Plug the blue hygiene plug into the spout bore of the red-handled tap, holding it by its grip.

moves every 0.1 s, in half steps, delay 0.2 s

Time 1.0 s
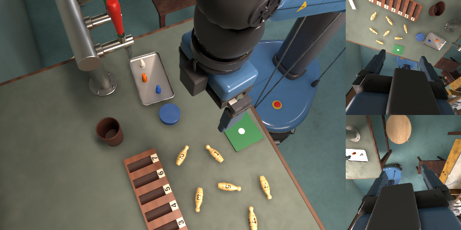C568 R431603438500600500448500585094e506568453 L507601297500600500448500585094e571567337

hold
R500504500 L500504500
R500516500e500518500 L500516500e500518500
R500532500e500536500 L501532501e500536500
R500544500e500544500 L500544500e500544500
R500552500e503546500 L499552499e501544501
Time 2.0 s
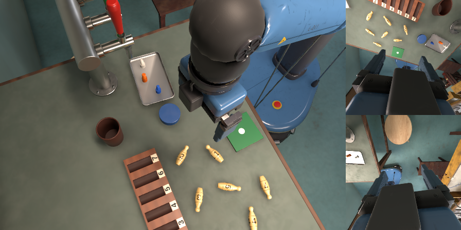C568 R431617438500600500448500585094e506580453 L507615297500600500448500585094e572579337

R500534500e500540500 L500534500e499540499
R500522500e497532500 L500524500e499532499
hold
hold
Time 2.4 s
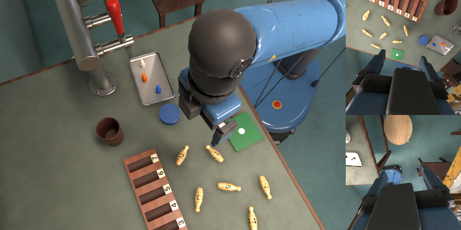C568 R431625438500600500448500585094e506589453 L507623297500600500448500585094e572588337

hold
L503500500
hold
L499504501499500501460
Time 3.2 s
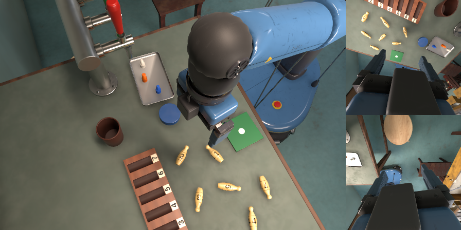C568 R431625438500600500448500585094e506591453 L505626298498600498448501585086e572591338

L468566536481502524466
L470566540481502527500
L471562542481502529500
L475554546481504529500
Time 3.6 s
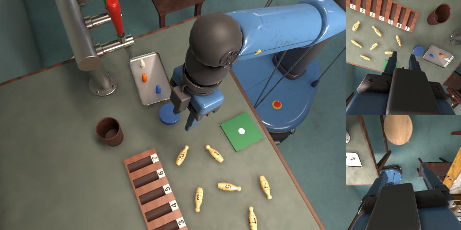C568 R431625438500600500448500585094e506591453 L499640305482597485448504585030e577602347

L481546549482506528500
L485542551484506529500
L489536552484506529500
L492530555487508529500
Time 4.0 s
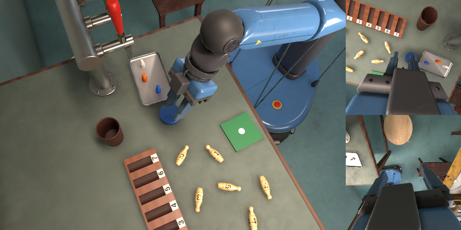C568 R431625438500600500448500585094e506591453 L493651315461588473450504587030e588614358

L495526558488508531500
L497524561488510531500
L500522558490510527500
L500520555492510524500
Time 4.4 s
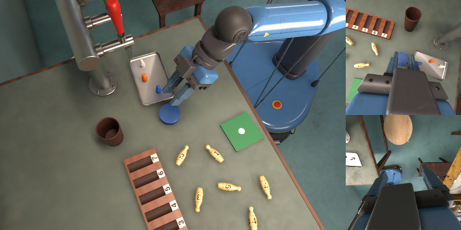C568 R431625438500600500448500585094e506591453 L491658328441574467454503589030e601622367

L499522548495510521500
L496524537497508514500
L495520521498504507500
L496514510
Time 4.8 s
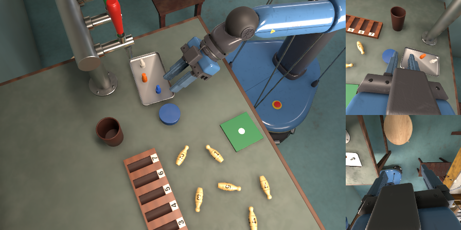C568 R431625438500600500448500585094e506591453 L491663339427561468461500592030e612626372

L497508503
L499500501
hold
hold
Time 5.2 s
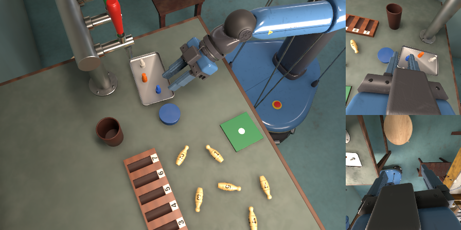C568 R431625438500600500448500585094e506591453 L490666341426559469462500592030e613626372

hold
L493512507
L481528515
L474546516
L469556514499500501500
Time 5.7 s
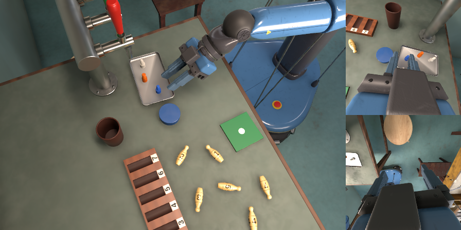C568 R431625438500600500448500585094e506591453 L489667342426559469462500592030e612626372

L472552505
L479538498
L487524498
L493512498
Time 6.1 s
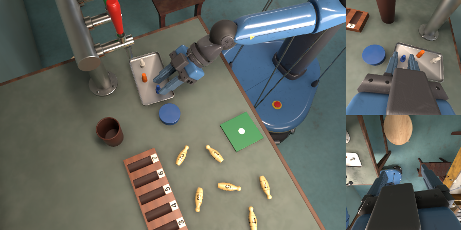C568 R431625438500600500448500585094e506591453 L483679344425559468461501592030e604623372

hold
L501500499
hold
hold
hold
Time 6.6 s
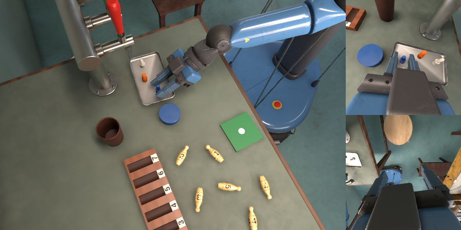C568 R431625438500600500448500585094e506591453 L481681344425559469461500592030e600622372

L500500500500500500470
hold
hold
hold
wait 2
